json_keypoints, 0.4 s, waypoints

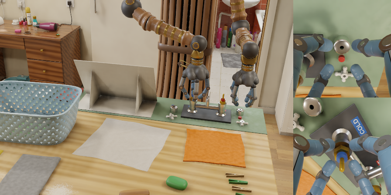R 520 192 103, -1 0 -100, -29 96 0, 42, tips 0 -31 179, 31 0 179, 0 31 179, -31 0 179. L 445 433 79, 0 0 -100, -79 61 0, 53, tips 0 37 178, 36 0 178, 0 -36 179, -37 0 179. Base. Camera 2168 461 899, -85 -27 -44, -32 95 2
{"right": {"points": [520.8, 191.7, 222.9, 529.2, 161.8, 102.9, 511.0, 221.4, 103.0], "thumb": [0.0, -31.0, 179.1], "index": [30.9, 0.1, 178.9], "middle": [0.4, 30.9, 179.1], "ring": [-31.2, 0.3, 178.7]}, "left": {"points": [445.6, 433.8, 199.0, 416.3, 455.9, 79.0, 474.3, 411.0, 79.0], "thumb": [0.0, 36.5, 178.4], "index": [36.4, 0.5, 178.4], "middle": [-0.2, -36.4, 179.0], "ring": [-37.1, 0.0, 179.2]}, "base": [0.0, 0.0, 0.000]}

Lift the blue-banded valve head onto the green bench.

{"right": {"points": [520.3, 191.5, 222.7, 503.8, 164.5, 102.8, 535.9, 218.4, 102.6], "index": [30.8, 0.1, 178.9], "middle": [0.4, 30.8, 179.1], "ring": [-30.7, 0.2, 179.0]}, "left": {"points": [445.7, 433.8, 198.8, 416.1, 456.0, 78.8, 474.6, 410.7, 78.8], "thumb": [0.0, 37.1, 178.4], "index": [36.5, 0.5, 178.3], "middle": [-0.2, -37.5, 179.0], "ring": [-36.9, -0.1, 179.2]}, "base": [0.0, 0.1, 0.000]}
